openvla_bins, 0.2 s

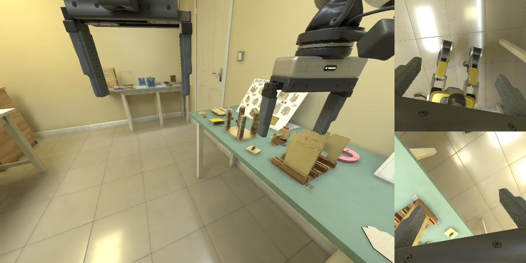R 185 -6 256, 0 89 46, -100 4 -8, 110. L -78 -65 192, 0 89 46, 100 -4 8, 110. Base. Head -5 28. Camera 380, 0 -89 -46

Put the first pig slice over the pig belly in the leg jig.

128 128 128 128 128 128 255 128 128 128 128 128 128 255 164 128 128 128 128
